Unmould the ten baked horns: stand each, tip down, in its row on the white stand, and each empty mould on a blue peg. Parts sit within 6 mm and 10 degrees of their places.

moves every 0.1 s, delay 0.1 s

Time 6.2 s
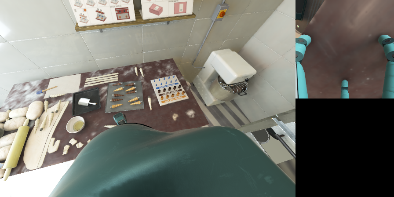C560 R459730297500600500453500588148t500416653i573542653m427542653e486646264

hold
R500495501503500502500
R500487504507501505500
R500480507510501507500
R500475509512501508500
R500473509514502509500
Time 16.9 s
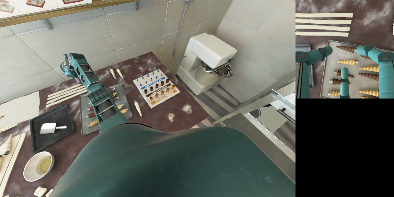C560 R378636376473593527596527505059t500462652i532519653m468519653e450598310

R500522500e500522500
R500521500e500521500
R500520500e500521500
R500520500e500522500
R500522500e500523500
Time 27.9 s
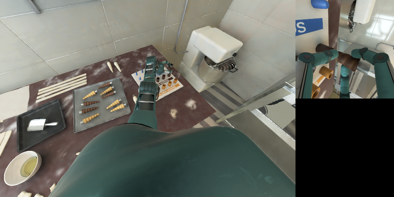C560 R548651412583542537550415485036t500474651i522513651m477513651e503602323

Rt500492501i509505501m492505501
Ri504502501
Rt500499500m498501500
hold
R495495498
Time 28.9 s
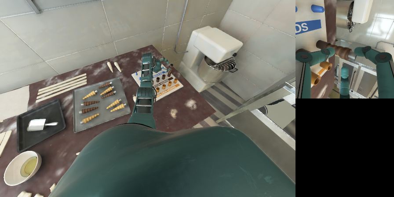C560 R541642410582543538553417480048t500468653i527516653m471516652e500609320

R502478504516504508500t500504499i495497498m504497499
R506481504516505509500t500502500i499500500m502499500
R508488500515505510500t500502499i497498499m502499499
R508494496515504511500t500505498i494496498m506497498
R509503494514504511500t500499501i501501501m500500501
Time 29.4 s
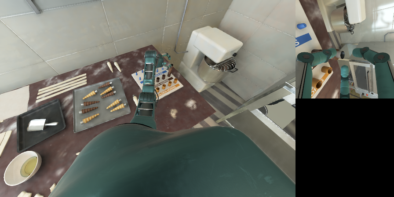C560 R542632410577546544564439452037t500473651i522513651m476514651e503616314

R513510495513504511500t500498501i503502501
R515512500510503509500
R517510506506502505500
R513506507503501502500
hold
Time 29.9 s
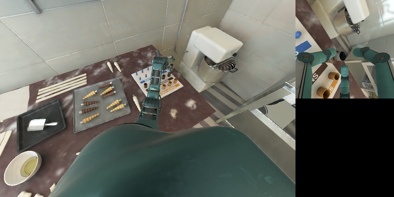C560 R550637411573549548568456441042t500471652i525514652m475515653e508619311

hold
hold
hold
R502502502t500503500i497498500m503498500
R503503504t500509500i492496500m508495500
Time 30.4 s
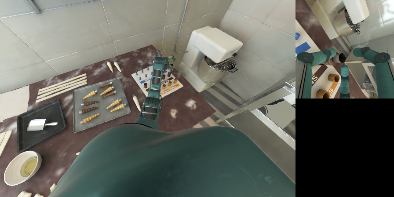C560 R550637411573548548568456441042t500471652i525514652m475515653e508619311

Rt500512500i490494500m510494500
Rt500502499i496498498m504498498
Rt500505498i493496497m508495496
R500500500t500508496i491495495m512493494
Rm510494496
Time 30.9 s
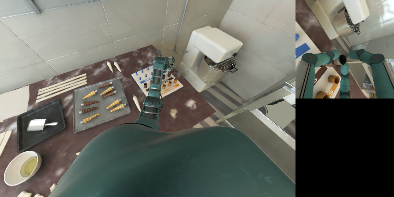C560 R551637412573548548568456441023t500479652i515509650m482510652e509618311

Rt500508497
hold
hold
R500489500
R500476500
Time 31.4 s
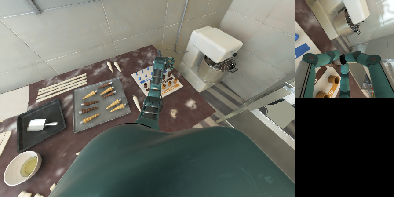C560 R551637412573549548568456441017t500480652i508505647m483510652e509618311

R500462500
R500452500499500500500
R501448498
R504452493499500501500
R510473480498500503500
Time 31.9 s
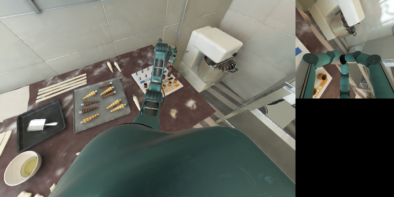C560 R551615412573549548568456441017t500480652i508505647m483510652e510612317

R515495468497500505500
R518517461496500505500
R517527460496500505500
R514533459496501506500
R511533458496501506500
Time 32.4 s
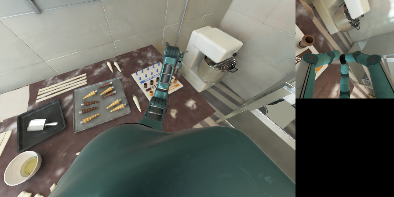C560 R559618394568558545572459444017t500480652i508505647m483510652e516618310

R509532456496501505500
R508530454496500505500
R507529454496500505500
R508528455496500506500
R512528464496501505500
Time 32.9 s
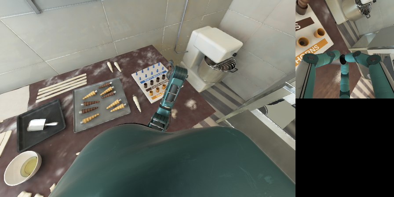C560 R563635370562567541576463447017t500480652i508505647m483510652e518631293

R518528476497501504500
R525527495498500503500m509493496
R529526511499500502500m509493496
R530527518t500507497i499499500m508494496
R527531518t500503499i498499500m505497498
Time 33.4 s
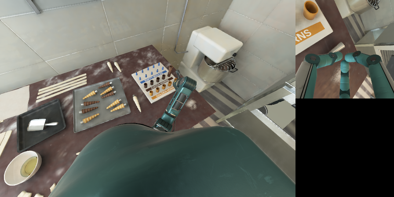C560 R575650364558572538578465448006t500486649i508505647m491505649e522635286

R521534514t500495503i507504505m494504504
R515533510i506504504m495503503
R509527506t500494503i506504504m494504504
R503514503t500499501i501501501m499501501
R500504501t500504499i496497498m504497498
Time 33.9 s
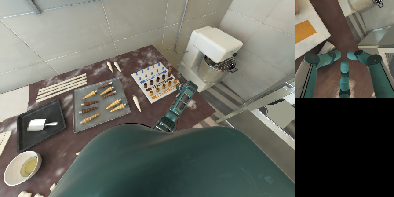C560 R584666370558572538578465448017t500482652i514508652m487508652e526632287

R499500500t500500501i501500500m499501500
Rt500498501i503502501m496502501
R497495500t500494501i507504502m492505502
R493489499500499500500
R487489498501495498500
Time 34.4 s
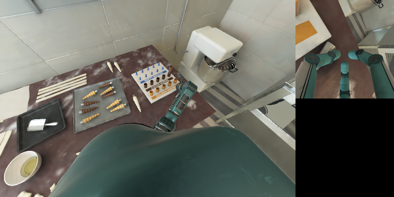C560 R582664370558572539578465448025t500479653i518510653m482510653e525633287

R482492496503491497500i502501500
R478497496504488496500
R477501496504487496500
R481508497503489496500
R488515498502492497500
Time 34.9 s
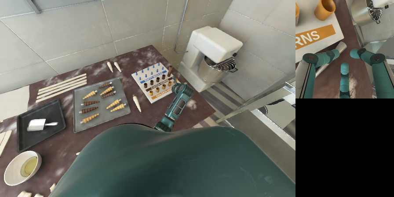C560 R572662369553566553584463461028t500478653i519511653m481511653e520637281

R493517499
R498514499
R499509499
R500504500
Rt500499500
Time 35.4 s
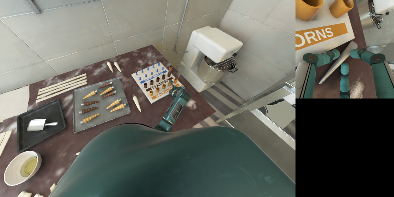C560 R570669368552564556585461465027t500479652i519511653m481511653e517640277

R500501500500500500500t500501500i499499500m502499500
Rt500504500i495497500m505497500
R501502500
Rt500504501i495497500m505497500
Rt500502499i496498498m504498498
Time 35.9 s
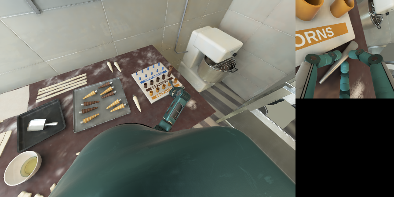C560 R570669368552564556585462465018t500483652i515509653m485509653e517640277

R500500500t500505498i493496496m508495496
Rt500504498i495497497m506496496
Rt500502499i499500500m503498499
R500501500
hold
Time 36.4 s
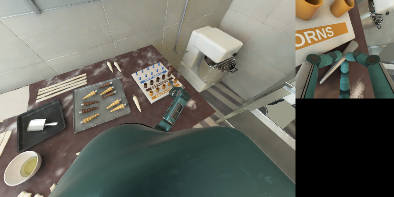C560 R570669368552564556585462465012t500484652i510506650m486508652e517640277

hold
hold
R500491500
R500482501499498499500
R499479505499496494500m503498498
R498483507498493490500t500502500i499499500m503498499
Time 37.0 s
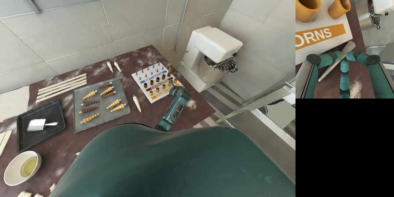C560 R570666368552564557586461466010t500485651i511506651m488507652e518640278

R497486509497491487500t500499501i502501501m498501501
R497486511497490485500t500499500i499500500m501500500
R497487513497490485500t500499501i502501501m497502501
R496487514497489485500i502501501m498501501
R495488515497489485500
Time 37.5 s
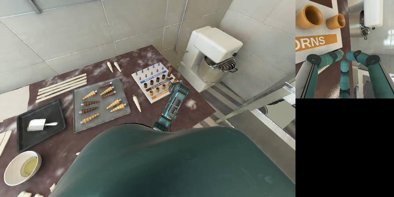C560 R568657374556554563578440482010t500485652i511506651m489506651e517638282

R495487516497490485500
R495487516497490485500
R494487516497489485500
R494487517496489485500
R494486517496490485500
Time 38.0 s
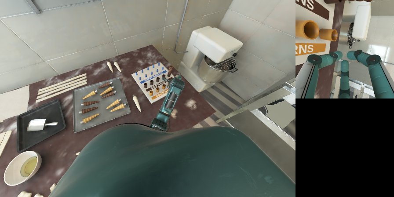C560 R566650382556542571560420500013t500485652i513507652m487507652e516636286

R493486517496490485500
R493486517497490485500
R493486517497490485500
R492487517496490485500
R492486517496489485500
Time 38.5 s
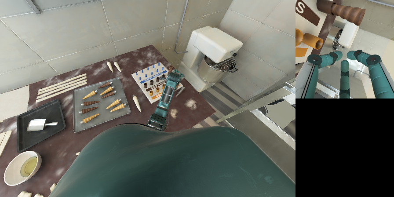C560 R562643392552532579534407515013t500485652i513507652m487507652e515633292

R491487516496489485500
R491487516496490485500
R490489516495490485500
R490490516495490485500
R489490516495490486500
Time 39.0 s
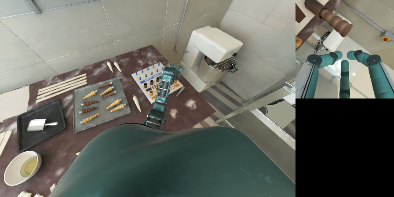C560 R557636401544525586503404526013t500485652i513507652m487507652e513630298

R489492515495490486500
R489493514496490486500
R493496508497494491500
R497498503
R499500500
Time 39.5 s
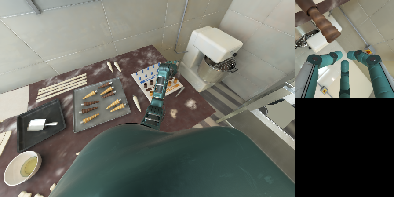C560 R552632408535523591475409532013t500485652i513507652m487507652e511627302

hold
R499500500500499499500
R494499506498496494500
R489497511495492489500
R487498514494490486500
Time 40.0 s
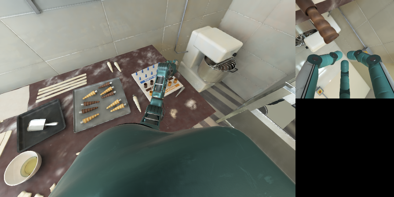C560 R550631410532523592468411533013t500485652i513507652m487507652e511626303

R486500513494490486500
R485502513494490486500
R485503512493490486500
R484504510493490486500
R483503510493490486500
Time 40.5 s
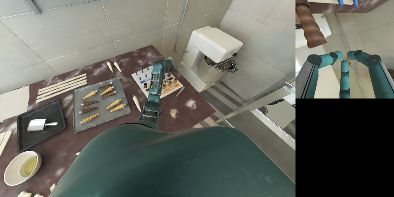C560 R542632417521527594441427534013t500485652i513507652m487507652e508623307

R482503509493490486500
R481503508493490486500
R482504507492490486500
R481504508492490486500
R481503508492490487500
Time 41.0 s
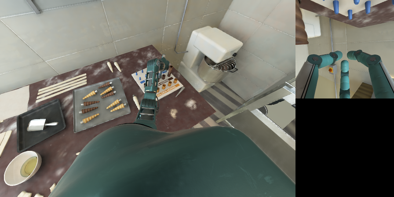C560 R532634422511536592418451529013t500485652i513507652m487507652e504621310

R481504507492491487500
R481504506493491486500
R481504505493490486500
R481504505492490486500
R481504505492491486500
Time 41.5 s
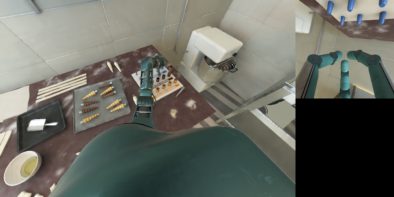C560 R521637425506547588404477519013t500485652i513507652m487507652e499618312

R482504505492491486500
R482504504492490486500
R483504504492490487500
R483504503492490487500
R484504503492491486500
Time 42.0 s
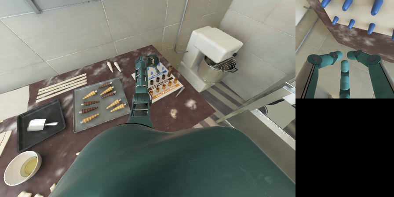C560 R512640427504559581400504502013t500485652i513507652m487507652e494615315

R485505502492491486500
R486506502492490486500
R489506502493490487500
R490505502493492488500
R492505501494493490500
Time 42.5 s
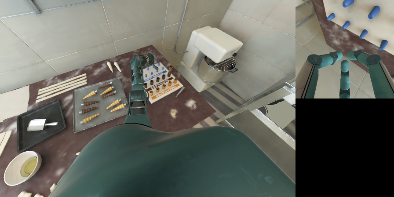C560 R505643428507569572406528483013t500485652i513507652m487507652e490612317

R496503500497496494500
hold
R500500500500500500500
hold
hold
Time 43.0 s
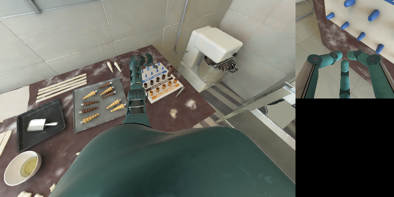C560 R503644428509571570409534477013t500485652i513507652m487507652e489611318

R504498500502503505500t500497500i503502500m497502500
R509497501505505509500t500494500i506503500m494503500
R514496502507507512500t500494500
R515496502508509514500
R515495501508509515500
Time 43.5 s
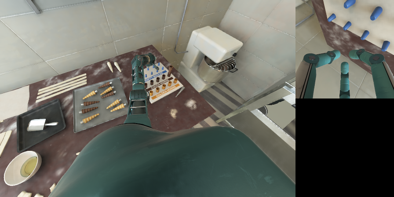C560 R507642429505567574403522487024t500479652i518510652m483510652e491611318

R515495501508509515500
R515495501508509515500
R515495500508509515500
R515495499508509515500
R515494499508509514500
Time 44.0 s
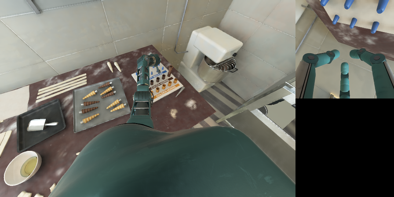C560 R515639430501555583400495505026t500479652i518511652m482511652e496613317

R516494499508508514500
R515494499508508515500
R516494498508509515500
R516493497508509514500
R516492496508509514500
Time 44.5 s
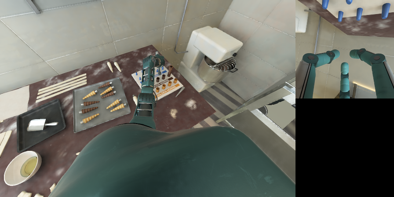C560 R523636429502543590407467518026t500479652i518511652m482511652e501615315

R515493496508509514500
R516493495508509514500
R516492494508509515500
R516492493507510515500
R517492492507510514500
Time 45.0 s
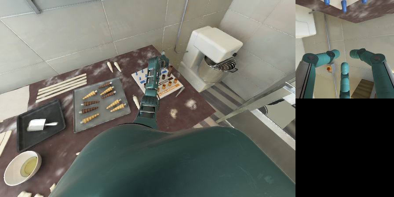C560 R532631426508530595424440525026t500479652i518511652m482511652e505618312

R516493492508509514500
R517494491508509514500
R518494490507510515500
R518495490507510515500
R518497490507509515500
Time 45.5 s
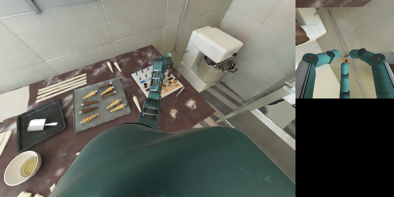C560 R542628422519520596448419528026t500479652i518511652m482511652e509621310

R516498490506508514500
R511499493503506509500
hold
R500500500500500500500
hold
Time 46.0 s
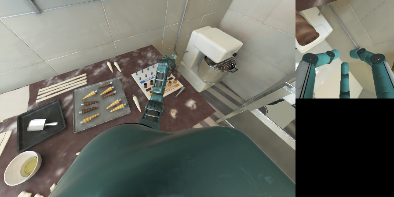C560 R548627418526517595465410526026t500479652i518511652m482511652e511622307

R501500499500500501500
R508501495502504506500
R515503490505508512500
R517505488505510514500
R517507487505510515500
R516509487505510516500
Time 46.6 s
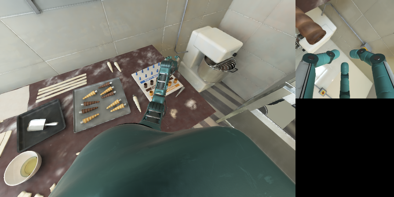C560 R553628415533517593480405524026t500479652i518511652m482511652e513623305

R515511486504510516500
R514512486504510515500
R514513485504510515500
R513514484503510516500
R512514484503510516500
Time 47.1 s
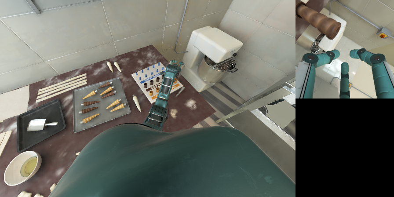C560 R561634407544520587512402517026t500479652i518511652m482511652e516626301

R511514483503510516500
R510515482502509515500
R508516481501509516500
R508515481501510516500
R507516480501510516500
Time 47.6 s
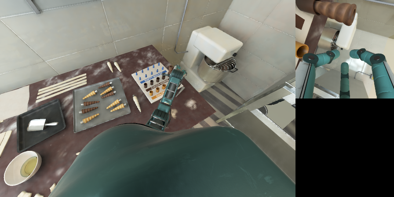C560 R567642397552531580543410507026t500479652i518511652m482511652e519629296

R506515479501510516500
R505515479501510516500
R504516478500510516500
R503515478500510515500
R502515478500510516500
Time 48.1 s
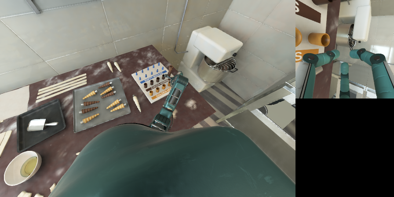C560 R570651386554546570568427496026t500479652i518511652m482511652e520633290

R501514479500510516500
R500515479500510516500
R499514481500510516500
R499513483500510516500
R499512485499509514500
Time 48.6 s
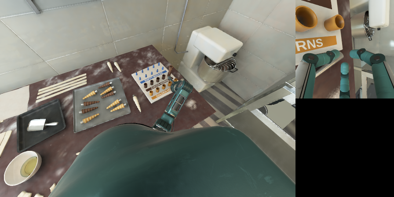C560 R570660374550562560584450481026t500479652i518511652m482511652e521636285

R499510488499507512500
R499505493500504507500
R500502497
hold
hold
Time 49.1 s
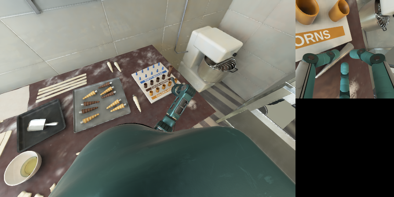C560 R570664369545571555589465472026t500479652i518511652m482511652e522637282

R500507500
R500513500
R500514500
R500510500500501500500t500503500i498499500m502499500
R500506500t500505500i496498500m504498500
